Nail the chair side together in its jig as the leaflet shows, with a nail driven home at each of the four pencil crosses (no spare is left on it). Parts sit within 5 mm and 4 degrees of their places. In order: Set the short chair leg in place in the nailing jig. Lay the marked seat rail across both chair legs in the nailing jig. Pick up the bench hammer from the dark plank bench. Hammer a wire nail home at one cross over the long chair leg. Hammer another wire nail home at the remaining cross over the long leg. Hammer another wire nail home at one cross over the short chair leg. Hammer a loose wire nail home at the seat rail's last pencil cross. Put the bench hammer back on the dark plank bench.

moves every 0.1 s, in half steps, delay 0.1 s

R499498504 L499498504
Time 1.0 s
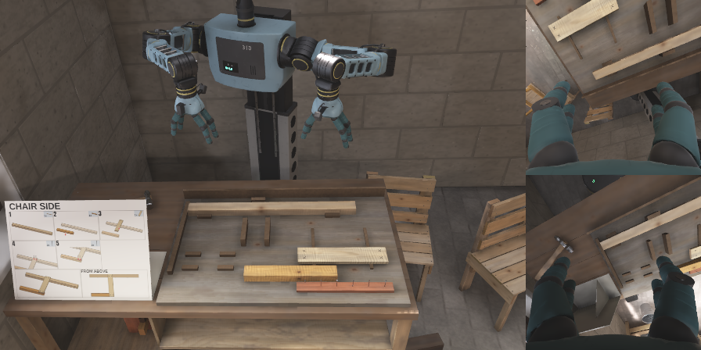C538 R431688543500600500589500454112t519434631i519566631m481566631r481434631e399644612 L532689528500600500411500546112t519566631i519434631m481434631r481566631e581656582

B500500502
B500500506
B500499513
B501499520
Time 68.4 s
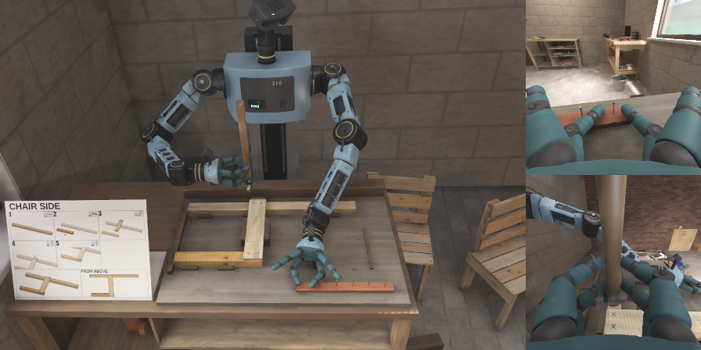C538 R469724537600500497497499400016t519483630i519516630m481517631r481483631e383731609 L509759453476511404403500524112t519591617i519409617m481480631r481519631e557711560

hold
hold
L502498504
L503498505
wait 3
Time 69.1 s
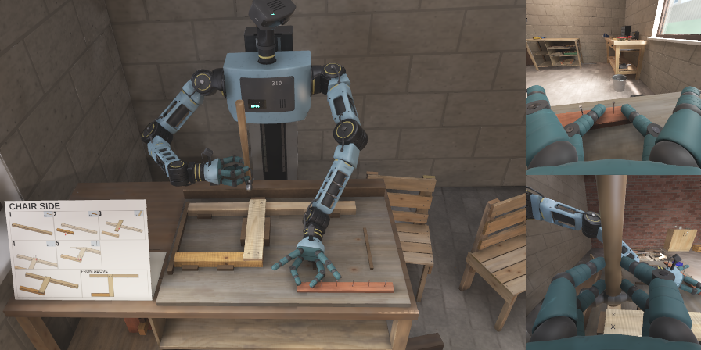C538 R469724537600499497497499400016t519483630i519516630m481517631r481483631e383731609 L510759453476511404403500524112t519591617i519409617m481480631r481519631e557711560

hold
L502496504
L500496506
hold
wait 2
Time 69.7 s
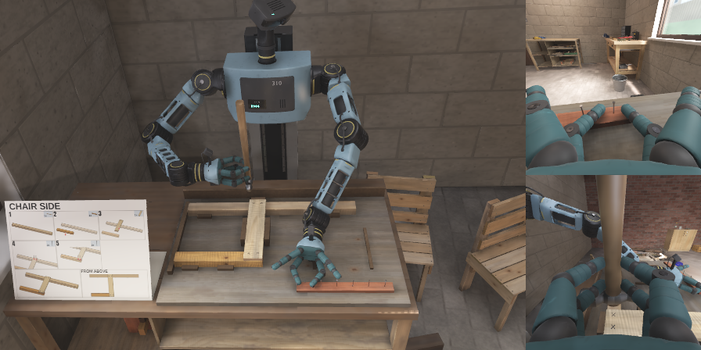C538 R469724537600499497497499400016t519483630i519516630m481517631r481483631e383731609 L510759453476511404403500524112t519591617i519409617m481480631r481519631e558710560

Lm500508501r500492501
hold
Rt500522490i500464477m500462474r500538475 Lm500508500r500492500
Lm500507499r500493499
hold
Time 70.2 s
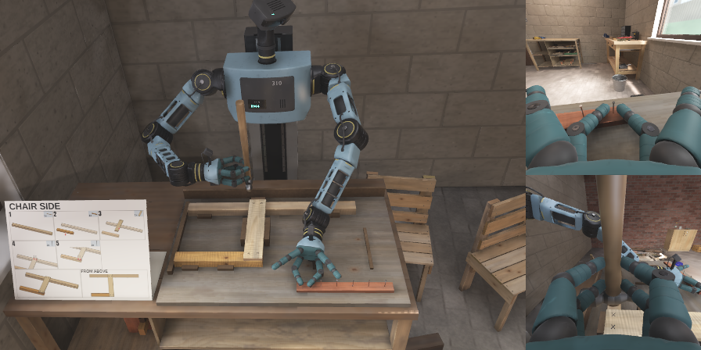C538 R469724537600499497497499400016t519483630i519516630m481517631r481483631e383731609 L509759453476511404403500524112t519591617i519409617m481488632r481512632e558710560

hold
hold
hold
hold
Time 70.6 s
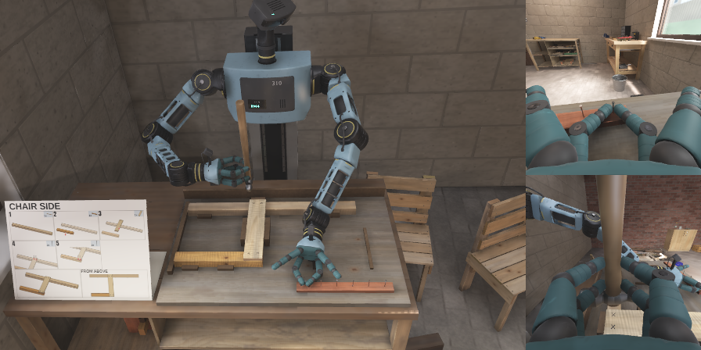C538 R469724537600499497497499400016t519483630i519516630m481517631r481483631e383731609 L509759453476511404403500524112t519591617i519409617m481491631r481508631e558710560

L500494503
L500488503
L502474501
L500460503
L501446511499504502500
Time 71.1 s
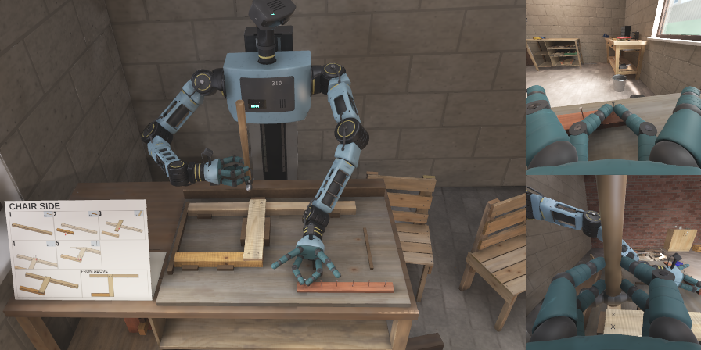C538 R469724537600499497497499400016t519483630i519516630m481517631r481483631e383731609 L509758453476511404403500524112t519591617i519409617m481491631r481508631e558709560

L498440527500510500500
L495448559500522500500
L489464590501534498500
L486478615501544498500e594464528
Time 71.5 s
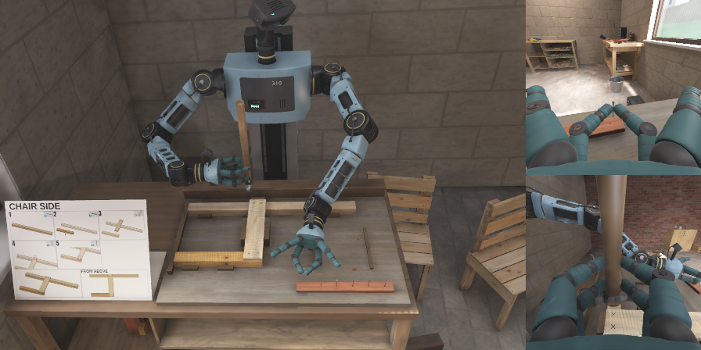C538 R469724537600499497497499400016t519483630i519516630m481517631r481483631e383731609 L509748458471511405404500530112t519591617i519409617m481491631r481508631e567701560

L483488628503550500500e589472534
L482492632503554500500e584480540
L481494633502554501500e574486542
L479494635500556500500e570504547
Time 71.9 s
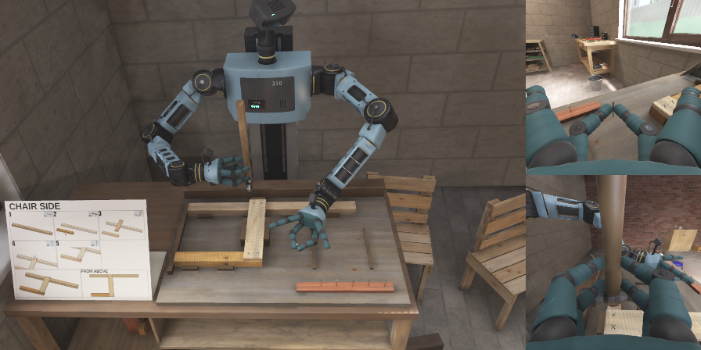C538 R469723537600499497497499400016t519483630i519516630m481517631r481483631e383731609 L505746479446512417416500555112t519591617i519409617m481491631r481508631e583695566

L479496635501556498500e568508550
L479496635501554498500
R500496503 L478496634501554498500
Re501500498 L478494634501554498500e531482529
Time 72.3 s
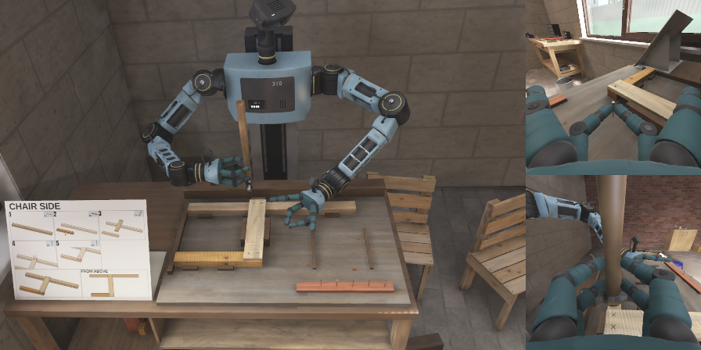C538 R469724537600499497497499400016t519483630i519516630m481517631r481483631e383732609 L501744505420513442441500581112t519591617i519409617m481491631r481508631e598695576

Re503500500 L478496634503556497500e523480522
Re506500500 L476498630503554497500e515482516
L471500623503552497500e502480501
L458502595501542498500e482484482
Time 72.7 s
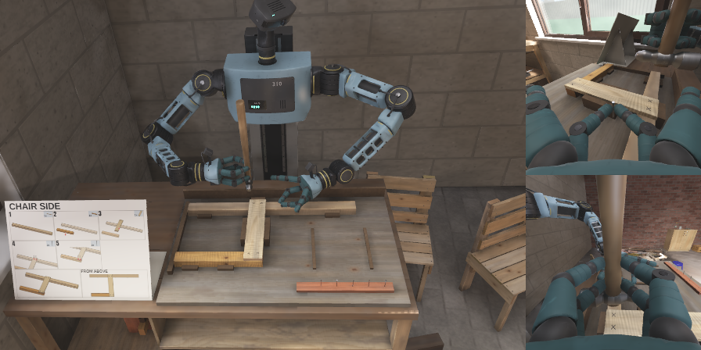C538 R469723537600499497497499400016t519483630i519516630m481517631r481483631e383732609 L496743529406515470469500595112t519591617i519409617m481491631r481508631e601692580

L443506564501530498500
L426510528
L418510506
L423508497500502500500
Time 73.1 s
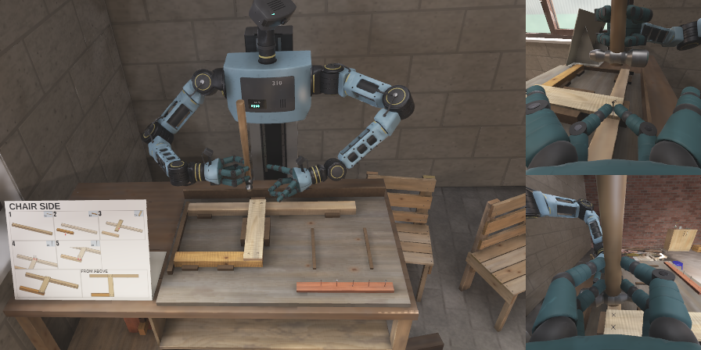C538 R469723537600499497497499400016t519483630i519516630m481517631r481483631e383732609 L487744539402516485485500599112t519591617i519409617m481491631r481508631e597692576

L434506497
L453504497
L471502497500500500500
L487500500
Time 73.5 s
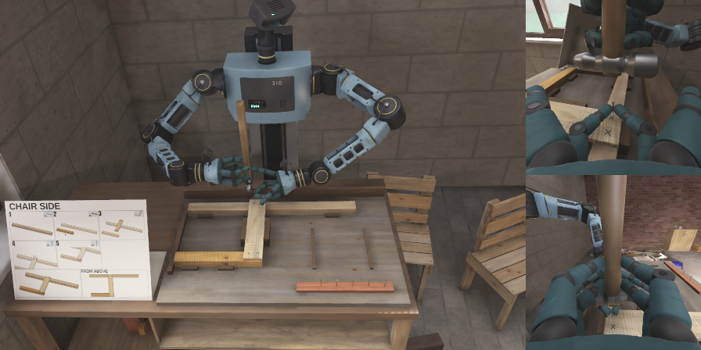C538 R469723537600499497497499400016t519483630i519516630m481517631r481483631e383731609 L475746538402516486486499599112t519591617i519409617m481491631r481508631e590697570

hold
hold
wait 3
L500500500
hold
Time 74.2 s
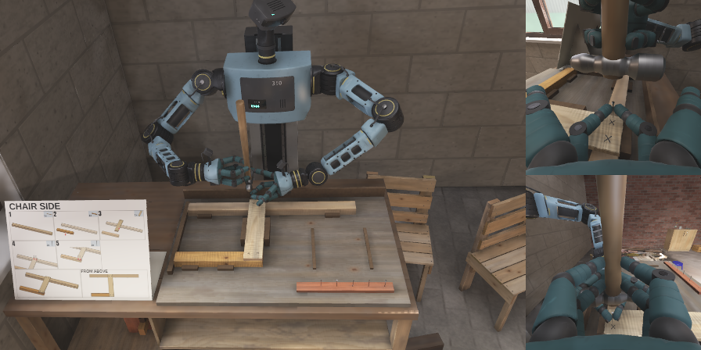C538 R469724537600499497497499400016t519483630i519516630m481517631r481483631e383731609 L473746538402516486486499599112t519591617i519409617m481491631r481508631e588698569

hold
hold
R503498503 L500500503
R506500502 L500502503
R510504503 L500506503
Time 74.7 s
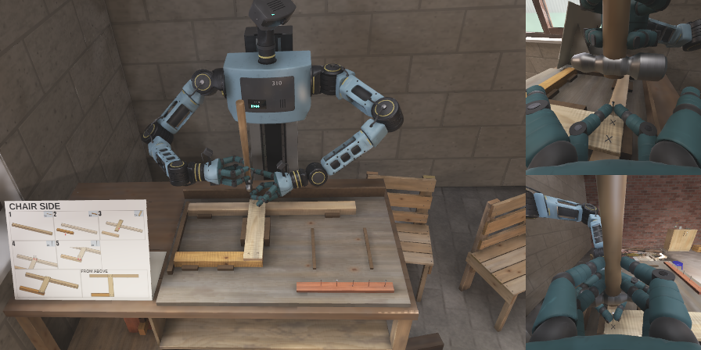C538 R469724537600499497497499400016t519483630i519516630m481517631r481483631e383732609 L473746538402516486486499599112t519591617i519409617m481491631r481508631e588698569

R513508503 L503510503
R511506502 L503510503499500502500
R509504502 L500510503
L500506503
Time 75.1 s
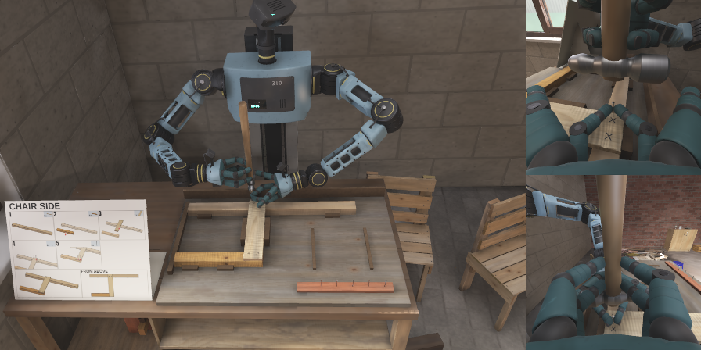C538 R471725537600499497497499400016t519483630i519516630m481517631r481483631e384733608 L473748538402515486486500599112t519591617i519409617m481491631r481508631e588699569

R503500503 L500506503
hold
hold
hold
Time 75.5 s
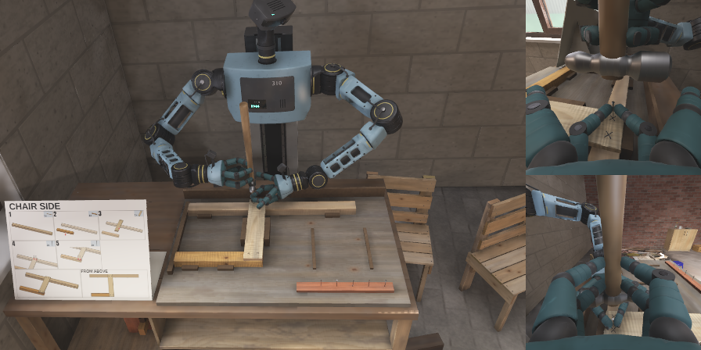C538 R471726537600499497497499400016t519483630i519516630m481517631r481483631e385733608 L473749538402515486486500599112t519591617i519409617m481491631r481508631e587700569

R502504504
R502510507
R502510507
R500514506
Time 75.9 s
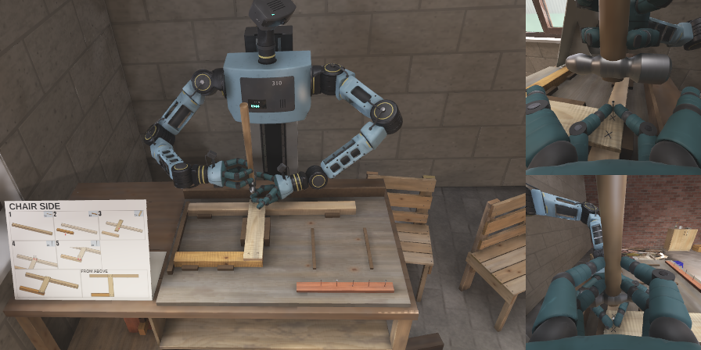C538 R471727537600499497497499400016t519483630i519516630m481517631r481483631e385733609 L473749538402515486486500599112t519591617i519409617m481491631r481508631e587700569

R500556500e511512502
R500592497e521522500
R500534494
R500446494
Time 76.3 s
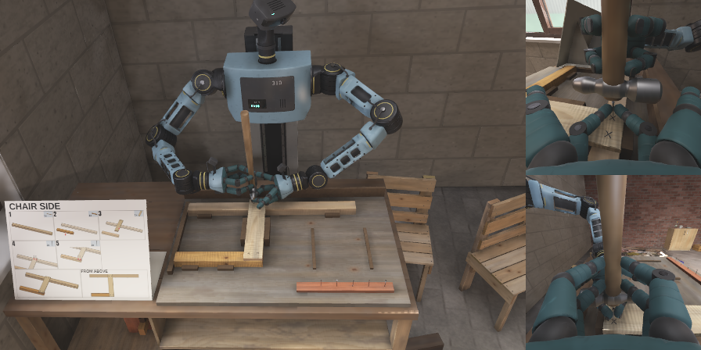C538 R471735537600499497497499400016t519483630i519516630m481517631r481483631e386735610 L473749538402515486486500599112t519591617i519409617m481491631r481508631e587700569

R498426496502500501500
R500448500 Lm500501500
R500480503
hold
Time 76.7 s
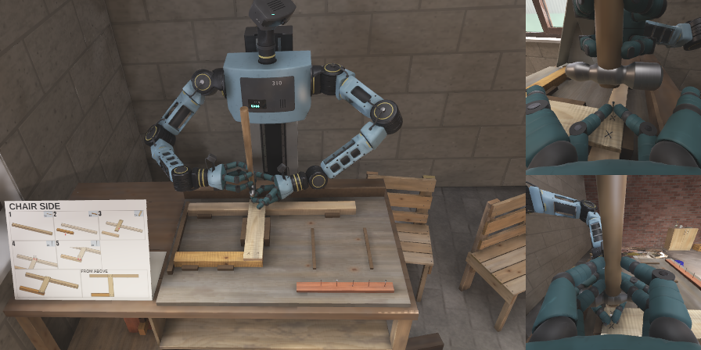C538 R471728536600500497497500400016t519483630i519516630m481517631r481483631e385733608 L473749538402515486486500599112t519591617i519409617m481491631r481508631e587700569

hold
R501500508 Lm500501499
R503502515
hold
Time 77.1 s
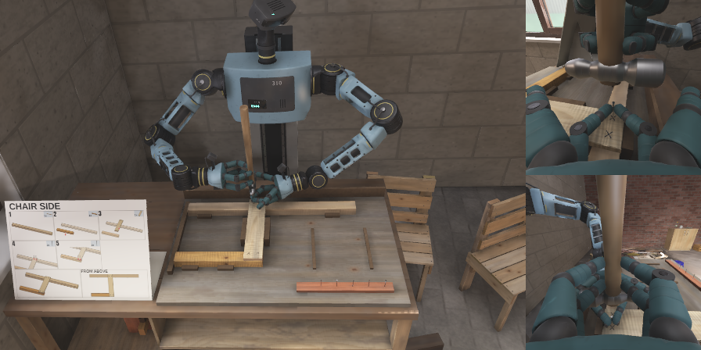C538 R471728537600499497497500400016t519483630i519516630m481517631r481483631e385733608 L473749538402515486486500599112t519591617i519409617m481492631r481508631e587700569

R502508507 Lm500501499
R500556500 Lm500502499r500499499
R500592497
R500534494e511510493 Lm500502500r500499500
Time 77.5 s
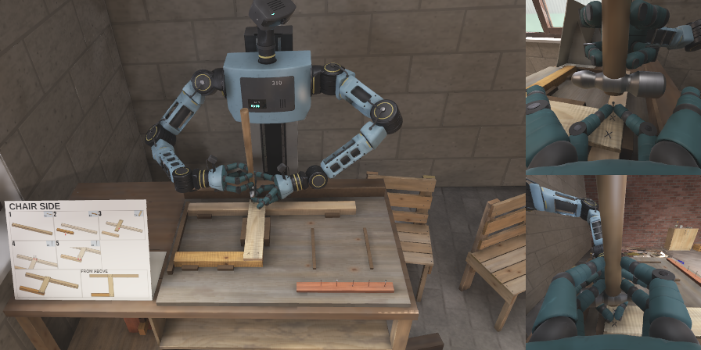C538 R471736537600499497497500400016t519483630i519516630m481517631r481483631e387736610 L473749538402515486486500599112t519591617i519409617m481492631r481508631e587700569

R500446494e490480484
R500430494t500524488m500463477r500538477
R501448498 Lm500502500
hold
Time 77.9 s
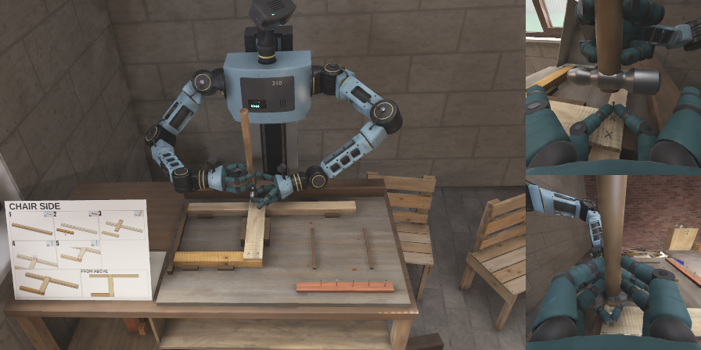C538 R471729536600500497497500400016t519483630i519516630m481516631r481483631e385733608 L473749538402515486486500599112t519591617i519409617m481492631r481508631e587700569

Lm500501500r500499499
hold
R500498503
R501498508 Lm500500499r500499499
R503498515
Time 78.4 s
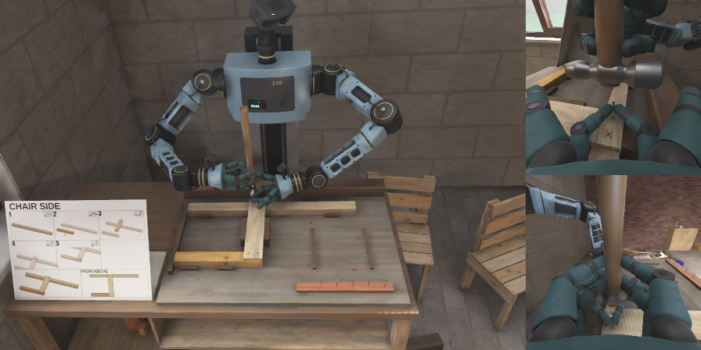C538 R471728536600499497497500400016t519483630i519516630m481517631r481483631e385733608 L473749538402515486486500599112t519591617i519409617m481492632r481508631e587700569

Lm500500498r500498499
R502508507 Lr500498500
R500556500
R500592497 Lm500501500r500499501
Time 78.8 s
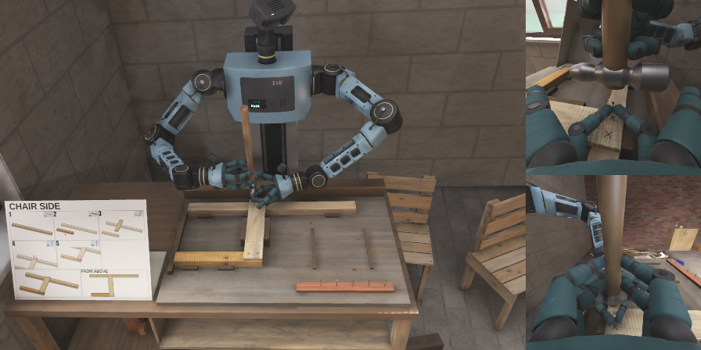C538 R472729538600499497497500400016t519483630i519516630m481516631r481483631e384733609 L473749538402515486486500599112t519591617i519409617m481491630r481508631e587700569

R500534494 Lm500501501
R500446494e492482485 Lm500502502r500500501
R500432497 Lm500503501
R500450503 Lm500502501r500501500
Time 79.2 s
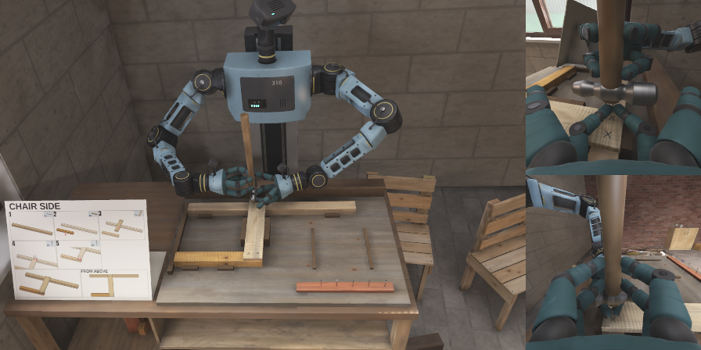C538 R471730536600499497497500400016t519483630i519516630m481516631r481483631e386734608 L473749538402515486486500599112t519591617i519409617m481492632r481508632e587700569

R502480513 Lm500500499r500500499
R503492515
Lm500499499
R502506504
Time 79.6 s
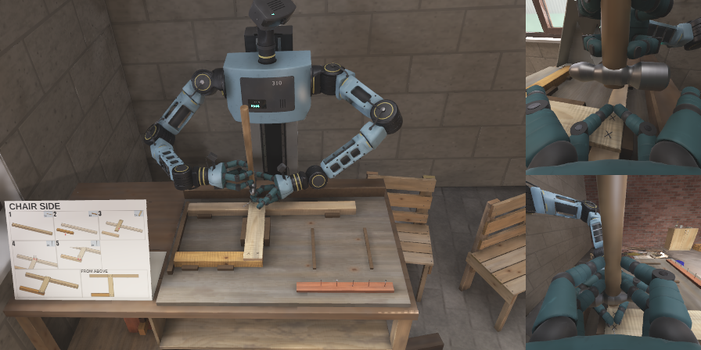C538 R472728538600499497497500400016t519483630i519516630m481516631r481483631e384733609 L473749538402515486486500599112t519591617i519409617m481492631r481508631e587700569

R500554497
R500592494
R500534494
R500446494e490482487
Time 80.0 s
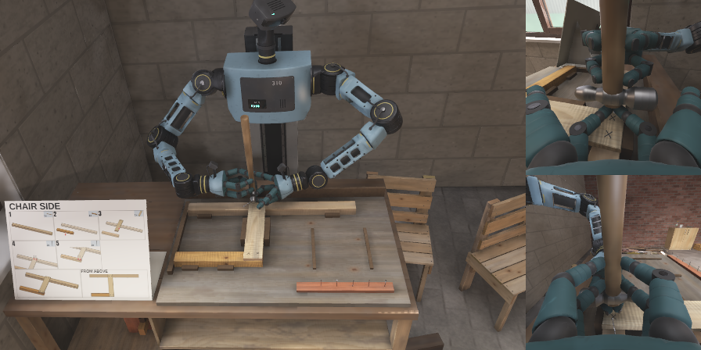C538 R471738537600499498498500400016t519484630i519516630m481516631r481483631e388737610 L473750538402515486486500599112t519591617i519409617m481492631r481508631e587700569

R500420497 Lr500501500
R500448503
R500482503
hold
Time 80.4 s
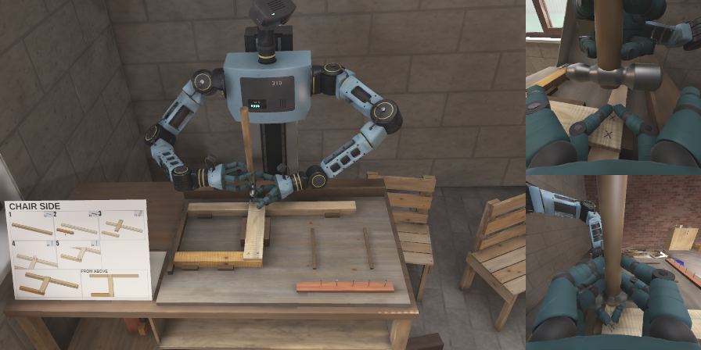C538 R471728536600500497497500400016t519483630i519516630m481516631r481483631e385733608 L473749538402515486486500599112t519591617i519409617m481492631r481508631e587700569

hold
L510500503
L522498505
L545498509
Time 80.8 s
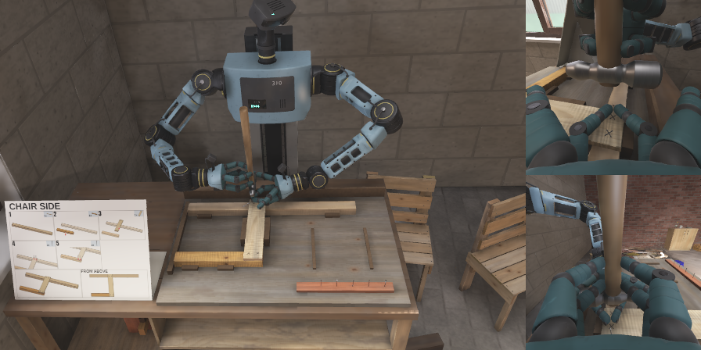C538 R471728536600499497497500400016t519483630i519516630m481517631r481483631e385733608 L475749538402515486486500599112t519591617i519409617m481492631r481508631e589699570

L563496512
L582488515
L592478513
L591472501500494500500
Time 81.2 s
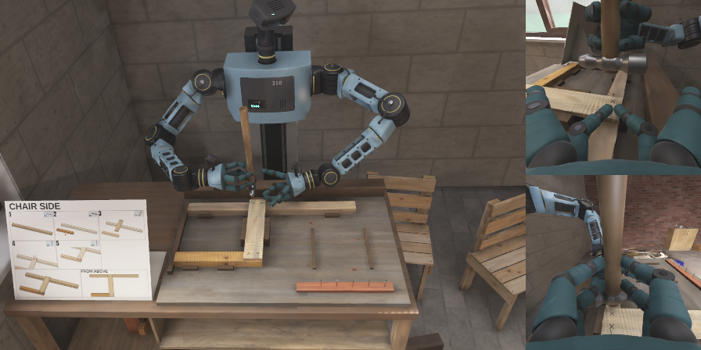C538 R471728536600499497497500400016t519483630i519516630m481517631r481483631e385733608 L486748539402515486486500599112t519591617i519409617m481492631r481508631e594696574

L581470485500488500500
L564480460499476502500
L547492435499468502500
L538502419499460502500
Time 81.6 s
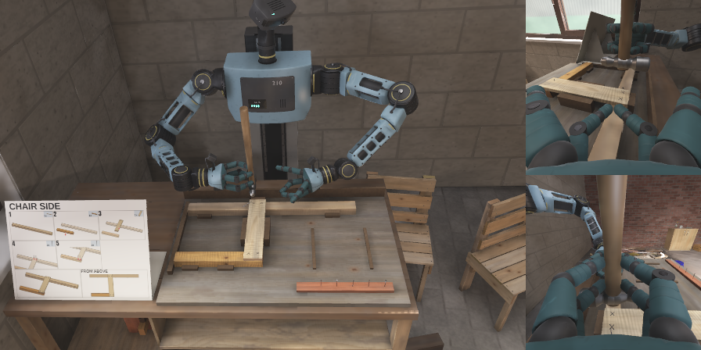C538 R471728536600499497497500400016t519483630i519516630m481517631r481483631e385733608 L500744535404515476476500597112t519591617i519409617m481492631r481508631e603691583

L533508412499456502500
L531510411499456502500
L531510411499454502500
L531508411499454502500
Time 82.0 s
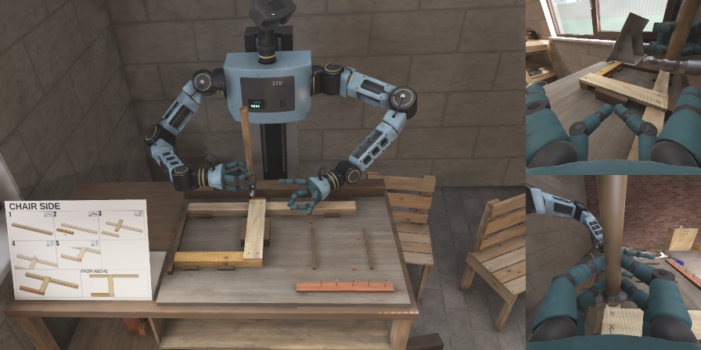C538 R471728536600499497497500400016t519483630i519516630m481517631r481483631e385733608 L506745518413513453452500588112t519591617i519409617m481492631r481508631e605697585

L531510411499454502500
L530510410499454502500
L530510410499454502500
L530510410499454502500
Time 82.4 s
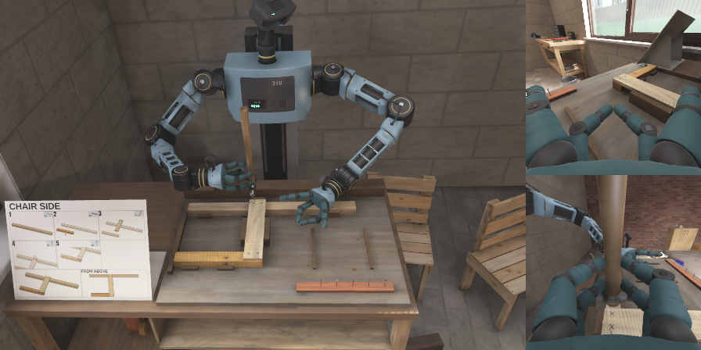C538 R471728536600499497497500400016t519483630i519516630m481517631r481483631e385733608 L511747502429512431431500572112t519591617i519409617m481492631r481508631e603705585

L530510410500454500500
L530510410498454499500
L528510408498454499500
L527510410499454502500
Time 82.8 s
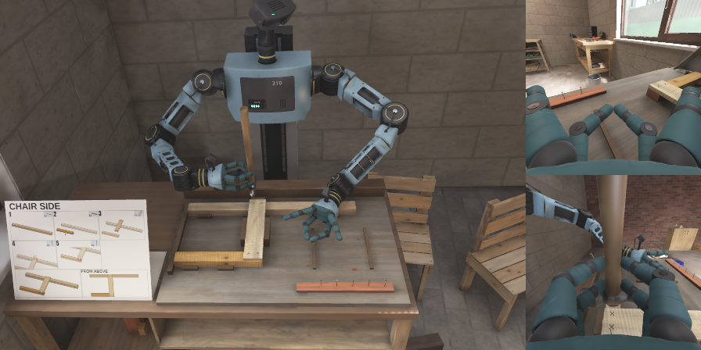C538 R471728536600499497497500400016t519483630i519516630m481517631r481483631e385733608 L518749482453511413412500548112t519591617i519409617m481492631r481508631e595708577

L526510411499456502500
L519514419499464502500
L513520429500474500500
L505526441500484500500
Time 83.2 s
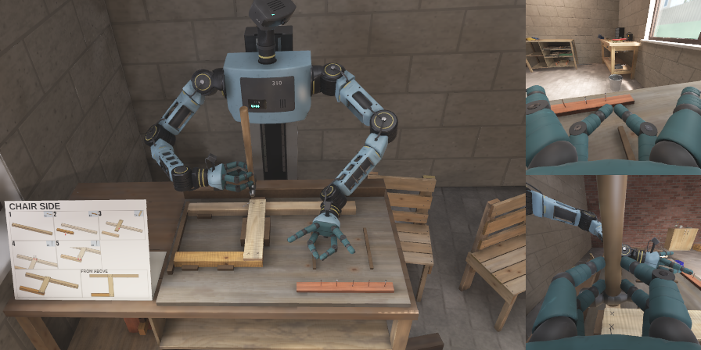C538 R471728536600499497497500400016t519483630i519516630m481517631r481483631e385733608 L522752468471510405404500529112t519591617i519409617m481492631r481508631e587711571

L502528452
L499522465
L498516477
hold
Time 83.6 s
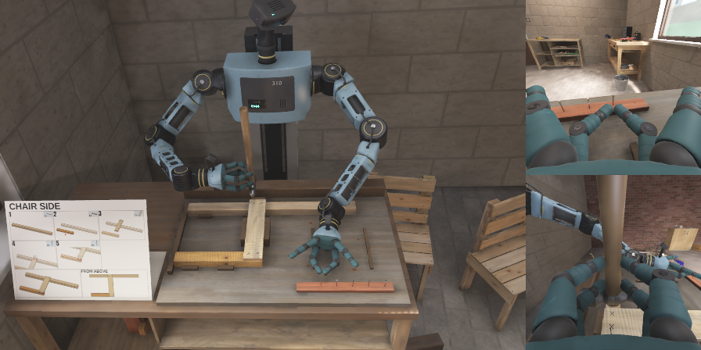C538 R471728536600499497497500400016t519483630i519516630m481517631r481483631e385733608 L522756460476510404403500524112t519591617i519409617m481492631r481508631e578715568

L498502499
hold
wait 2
Lm500492500r500508500
hold
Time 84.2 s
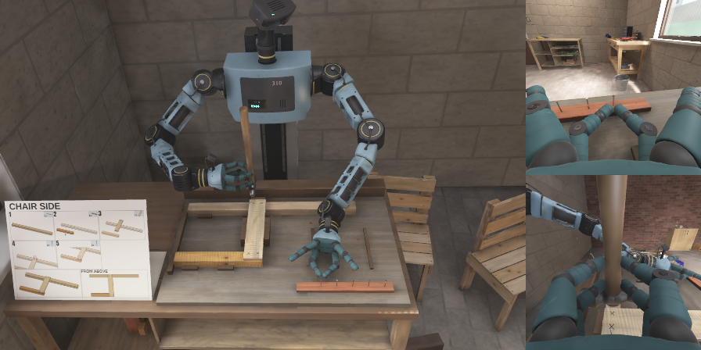C538 R471728536600499497497500400016t519483630i519516630m481517631r481483631e385733608 L522757459476511403403500524112t519591617i519409617m481492631r481508631e576715567

Lm500492500r500508500
Lm500493500r500507500
hold
Lr500503500
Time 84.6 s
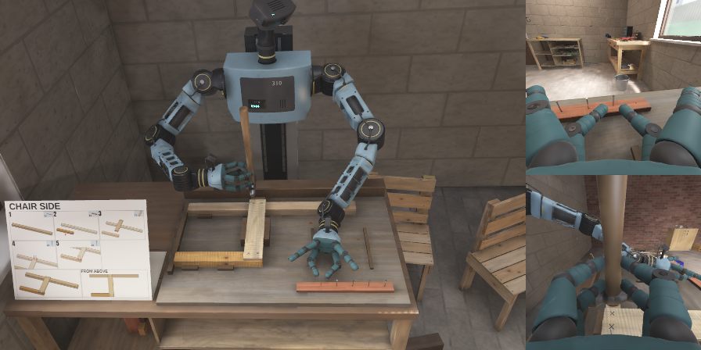C538 R471728536600499497497500400016t519483630i519516630m481517631r481483631e385733608 L522757459476511403403500524112t519591617i519409617m481484631r481517631e576715567

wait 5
L499496502
hold
hold
L500496503
hold
hold
R509488505 L501500498
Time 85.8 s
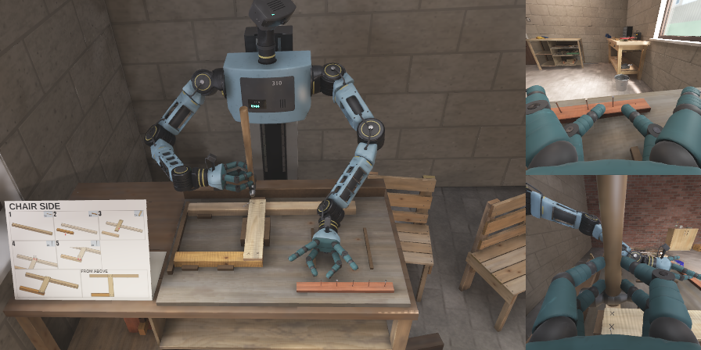C538 R471728536600499497497500400016t519483630i519516630m481517631r481483631e385733608 L522757459476511403403500524112t519591617i519409617m481480631r481520631e575715567

R517478504 L500502494
R525472505 L496504486
R523472504 L494506479
R516480506 L493508478
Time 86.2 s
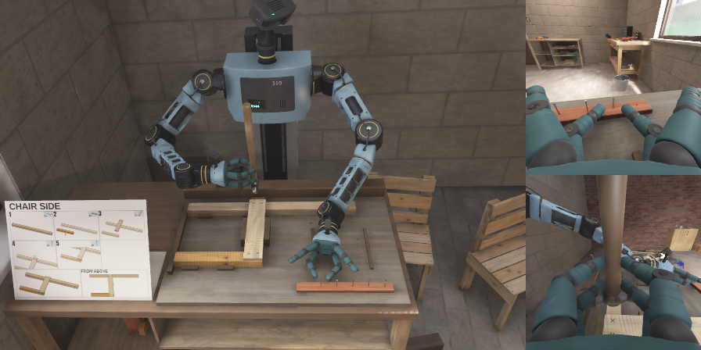C538 R475724537600499497497500400016t519483630i519516630m481517631r481483631e386733606 L522758456476510403403500524112t519591617i519409617m481480631r481520631e572716566

L496508480
L498504487
L498502493
hold
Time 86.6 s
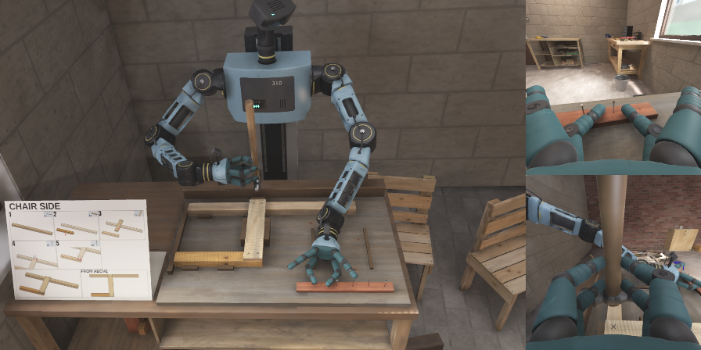C538 R476723537600499497497500400016t519483630i519516630m481517631r481483631e386732606 L521759453476510404403500524112t519591617i519409617m481480631r481520631e568717565

hold
hold
L502496504
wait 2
L502496504
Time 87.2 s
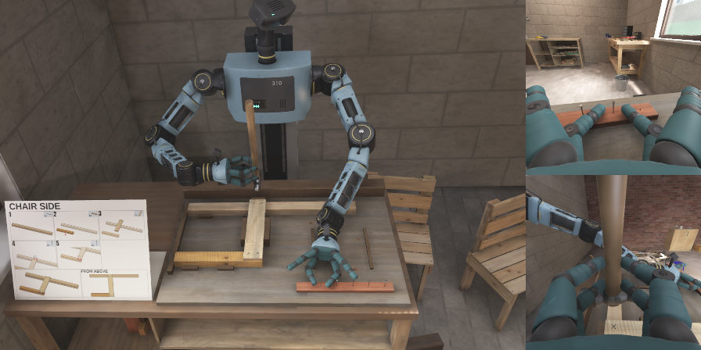C538 R476723537600499497497500400016t519483630i519516630m481516631r481483631e386732606 L521759453476511403403500524112t519591617i519409617m481480631r481520631e568718565

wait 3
Ri499464477m499463476r499538477
hold
L497498503
hold
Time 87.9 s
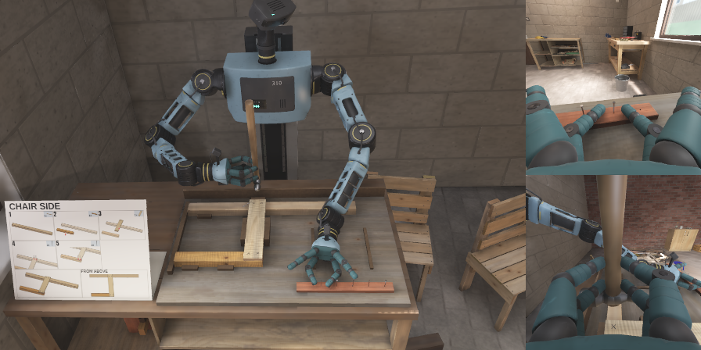C538 R476723537600499497497500400016t519483630i519516630m481516631r481483631e386732606 L521759453476511403403500524112t519591617i519409617m481480631r481520631e568717565

hold
hold
Lm500508500r500493500
Lm500507501r500493501
Lm500507501r500493501
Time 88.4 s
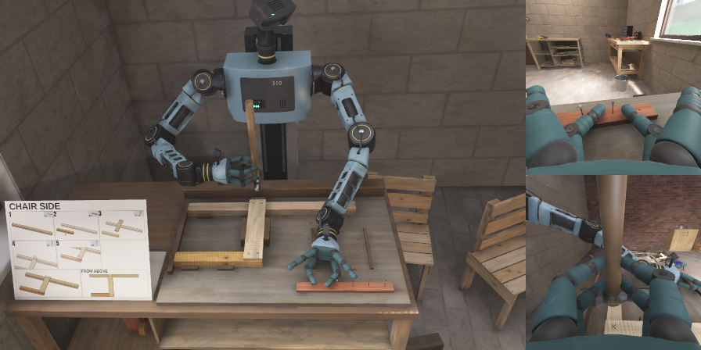C538 R476723537600499497497500400016t519483630i519516630m481516631r481483631e386732606 L521759453476511403403500524112t519591617i519409617m481481631r481519631e568718565

Lm500507500r500492500
hold
hold
hold
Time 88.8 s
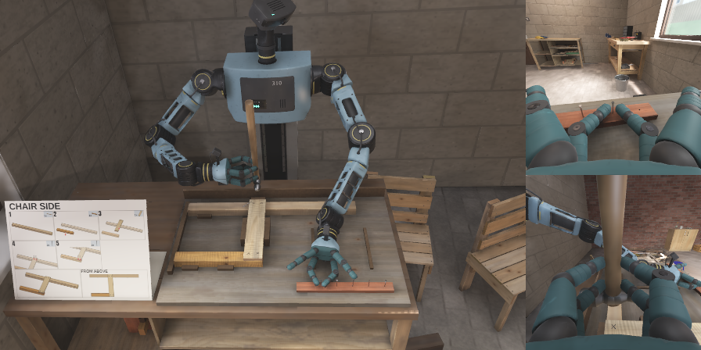C538 R476723537600499497497500400016t519483630i519516630m481516631r481483631e386732606 L521759453476511403403500524112t519591617i519409617m481490631r481510632e568718565

hold
hold
hold
L500494503
L502488501
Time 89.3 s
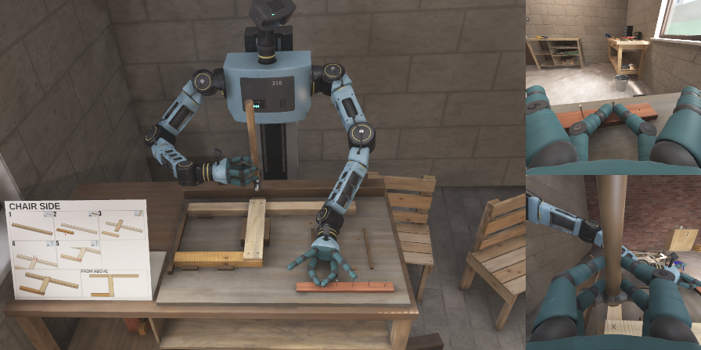C538 R476723537600499497497500400016t519483630i519516630m481516631r481483631e386732606 L521759453476511403403500524112t519591617i519409617m481491631r481508631e568718565

L502474501
L500460503
Ri499464477m499463476r499538477 L497446513500504500500
Ri499464477m499463476r499538477 L495438527500510500500
